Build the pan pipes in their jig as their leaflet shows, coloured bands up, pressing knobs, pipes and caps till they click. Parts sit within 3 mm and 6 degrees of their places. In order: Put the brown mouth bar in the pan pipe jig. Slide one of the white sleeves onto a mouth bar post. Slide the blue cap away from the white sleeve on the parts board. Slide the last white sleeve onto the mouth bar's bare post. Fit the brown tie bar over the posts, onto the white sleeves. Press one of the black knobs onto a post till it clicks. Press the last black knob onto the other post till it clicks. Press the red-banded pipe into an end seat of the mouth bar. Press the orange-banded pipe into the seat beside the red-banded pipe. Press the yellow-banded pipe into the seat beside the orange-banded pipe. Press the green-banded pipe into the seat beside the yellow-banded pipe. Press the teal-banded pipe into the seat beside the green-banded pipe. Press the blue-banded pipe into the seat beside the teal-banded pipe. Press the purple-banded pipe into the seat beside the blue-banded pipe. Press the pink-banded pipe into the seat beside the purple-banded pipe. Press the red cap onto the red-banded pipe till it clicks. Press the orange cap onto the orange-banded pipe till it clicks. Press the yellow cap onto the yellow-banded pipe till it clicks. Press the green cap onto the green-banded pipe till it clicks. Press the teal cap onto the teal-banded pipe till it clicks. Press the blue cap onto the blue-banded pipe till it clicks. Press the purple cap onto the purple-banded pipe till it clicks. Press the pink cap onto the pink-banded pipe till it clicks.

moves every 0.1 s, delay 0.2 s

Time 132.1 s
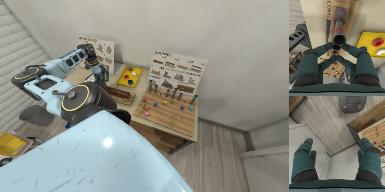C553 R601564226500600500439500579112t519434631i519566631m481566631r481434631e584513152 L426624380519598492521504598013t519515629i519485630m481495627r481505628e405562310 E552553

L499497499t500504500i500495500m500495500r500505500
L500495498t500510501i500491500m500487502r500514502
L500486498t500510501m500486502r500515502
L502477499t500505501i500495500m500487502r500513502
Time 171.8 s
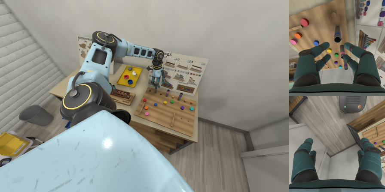C553 R601564226500600500439500579112t519434631i519566631m481566631r481434631e583513151 L527632379516598487561501579034t518525631i519475631m481475631r481525631e458549348 E552553

L500510500501500500500t500498500i500504499m500505499r500496499
L500519500t500489497i500517495m500518494r500482494
L500521500t500497500i500506499m500507499r500494499
L500515500t500488496i500519494m500519493r500481493
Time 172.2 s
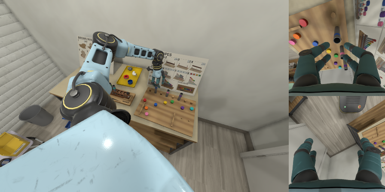C553 R601564226500600500439500579112t519434631i519566631m481566631r481434631e583513151 L527635379516598487561500579027t518522630i519479630m481480630r481520630e459550348 E552553

L499508499t500503502i500494503m500492503r500507503
Lt500504502i500492503
Li500490503m500488504
Li500494502
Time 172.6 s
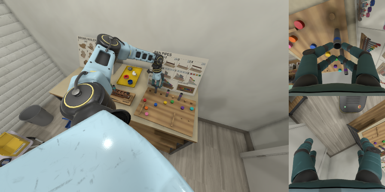C553 R601564226500600500439500579112t519434631i519566631m481566631r481434631e583513151 L527639379516598488561500579018t518519630i519484629m481488628r481512628e460551348 E552553

Li500499500
Lt500493500i500507500m500505500r500495500
L500500499t500489500i500512500m500505500r500495500
Lt500494500i500508500m500505500r500495500
Lt500497500i500503500m500505500r500495500
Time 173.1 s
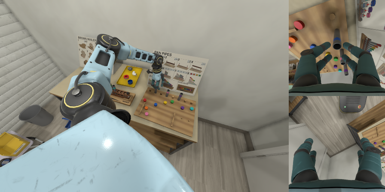C553 R601564226500600500439500579112t519434631i519566631m481566631r481434631e583513151 L527640379517598488561500579023t518519631i519480631m481481631r481519631e460552348 E552553

L500500499t501500499i500501499m500505500r500495500
Lt501493497i500511496m500507497r500493497
Lt500482492i500527487m500521489r500479489
L499498499t500474486i500539476m500531479r500468479
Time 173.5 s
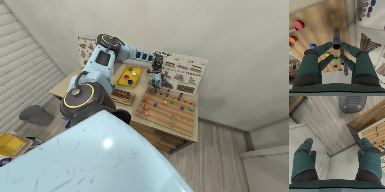C553 R601564226500600500439500579112t519434631i519566631m481566631r481434631e583513151 L527640379517598488561500579018t518516632i519483632m481486631r481514631e460552348 E552553

L499495499t500473486i500540475m500528481r500472481
L499486499i500539475m500525483r500475483
L499478499t500475487
L494473499
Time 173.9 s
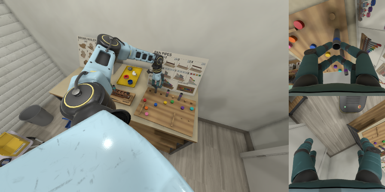C553 R601564226500600500439500579112t519434631i519566631m481566631r481434631e583513151 L527639379516598488561500579014t519514630i519484632m481495627r481505627e460551348 E552553

L484472498500499500500
L466472497500497500500
L449472496499494500500
L436475495498491501500
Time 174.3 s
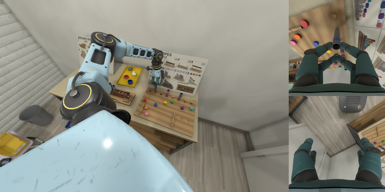C553 R601564226500600500439500579112t519434631i519566631m481566631r481434631e583513151 L525631379517598488561499580013t519514630i519484632m481495627r481505627e455549347 E552553

L430478494498489501500
L427481494498488501500
L426483494498487502500
L425485494497487502500
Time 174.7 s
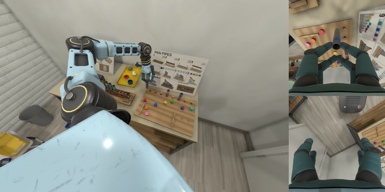C553 R601564226500600500439500579112t519434631i519566631m481566631r481434631e584513151 L505622378518598489553500585013t519514630i519484632m481495627r481505627e434551340 E552553

L425488494497488502500e461522459
L426492494498491501500e468521460
L432495494499494501500e475517464
L446498495499496501500e483510473
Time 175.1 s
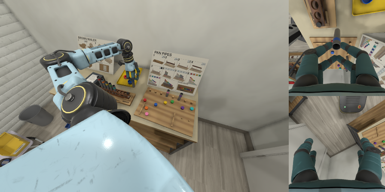C553 R601564226500600500439500579112t519434631i519566631m481566631r481434631e584513151 L479616376519598490539502592013t519514630i519484632m481495627r481505627e416559326 E552553

L462501497e490505483
L479504498
L491507499
L497507499
